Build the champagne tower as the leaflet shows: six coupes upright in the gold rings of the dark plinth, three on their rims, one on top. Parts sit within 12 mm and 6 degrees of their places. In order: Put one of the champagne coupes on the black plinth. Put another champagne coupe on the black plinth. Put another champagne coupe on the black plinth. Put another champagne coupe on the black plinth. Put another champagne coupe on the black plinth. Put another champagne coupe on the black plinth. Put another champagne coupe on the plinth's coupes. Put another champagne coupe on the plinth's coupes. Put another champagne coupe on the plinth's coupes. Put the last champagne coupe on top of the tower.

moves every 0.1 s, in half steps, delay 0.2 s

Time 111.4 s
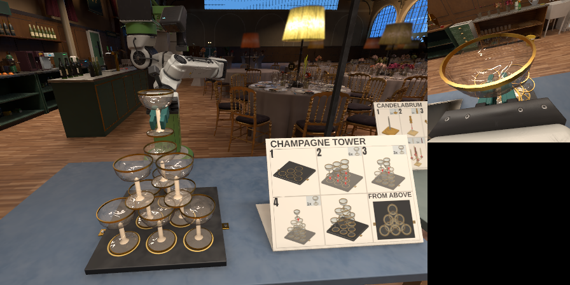C522 R464545381506534406400500494015e503518508

hold
R498498501
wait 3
R501500482
R503504464
R502508452
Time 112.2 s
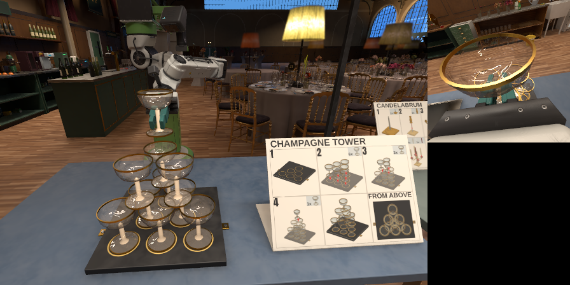C522 R464545380506534406400500494015e503518506

R503510449
R504510451
R504512457
R502516467
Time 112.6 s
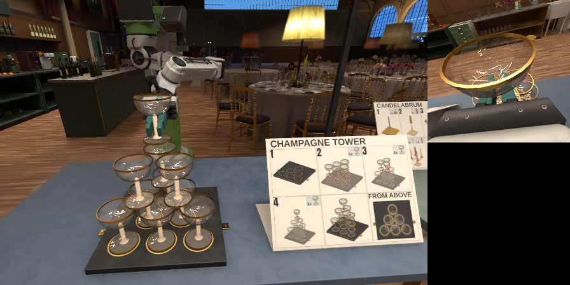C522 R465547369506534406400500494015e500517498

R501520476
R501522487
R500520494
R499514498
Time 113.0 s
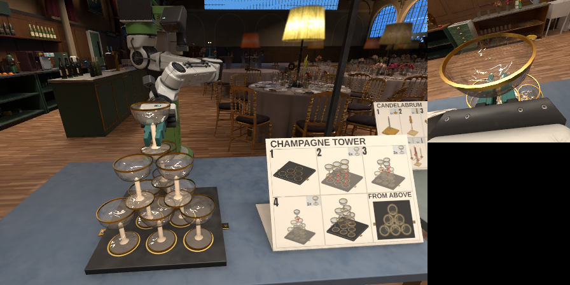C522 R465552364506534406400500494015e497519493

R500510500500500500517
hold
hold
hold
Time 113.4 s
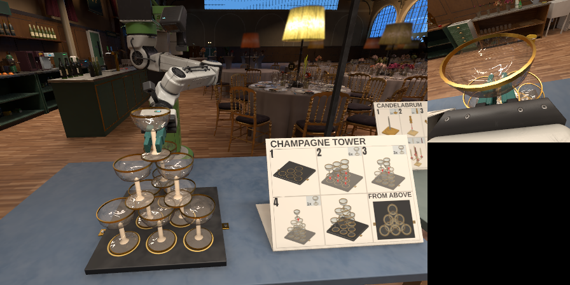C522 R465554363506534406400500494015e497521493

hold
hold
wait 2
R499496513500500500540
R497490531500500500540
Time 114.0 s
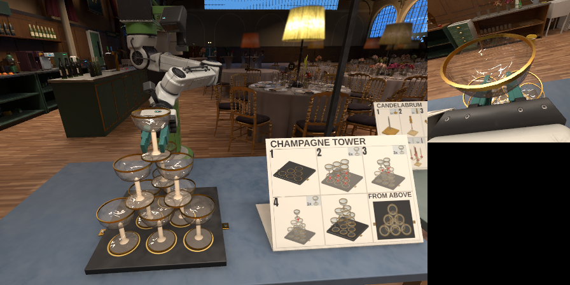C522 R465554363506534406400500494032e497521493

R497480551500500500540e518506545
R495474562500500500540e519506553
R494472576500500500540e523496564
R493468585500500500540
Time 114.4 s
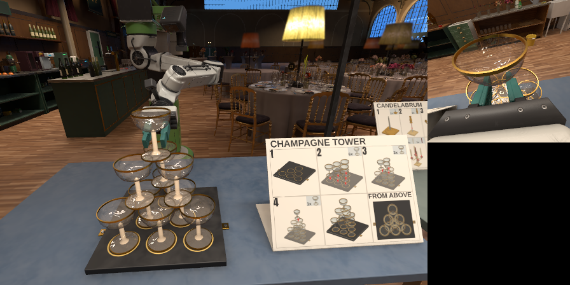C522 R465551371506534406400500494037e500522501

R495468588500500500540
R495468584500500500534
R495474573
R495476562
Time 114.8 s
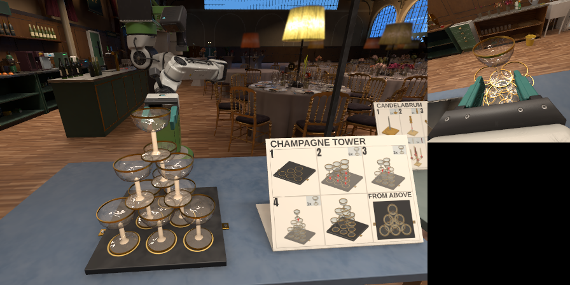C522 R464545388506534406400500493073e505519516

R496482549
R497486536
R497492519
hold
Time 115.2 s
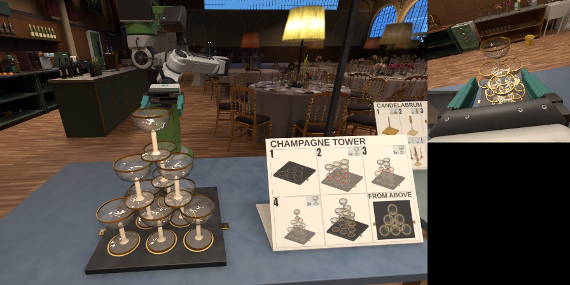C522 R463541401506534406400500493094e506516525

hold
R500500500
hold
hold
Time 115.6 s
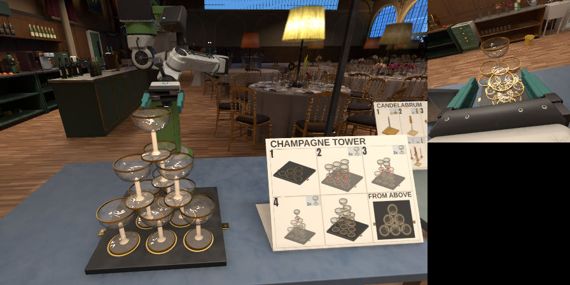C522 R463540402506534406400500493094e506515526

hold
hold
hold
hold
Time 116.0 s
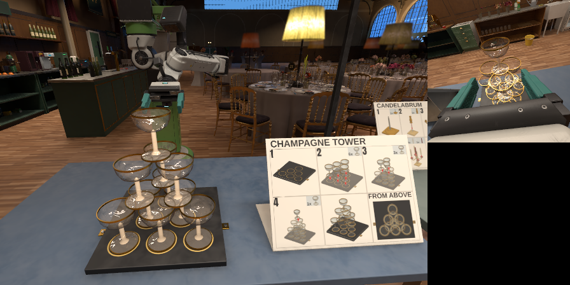C522 R463540402506534406400500493094e506515526

hold
hold
hold
hold
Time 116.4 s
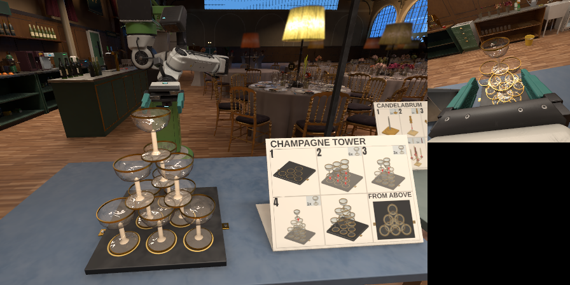C522 R463540402506534406400500493094e506515526

done
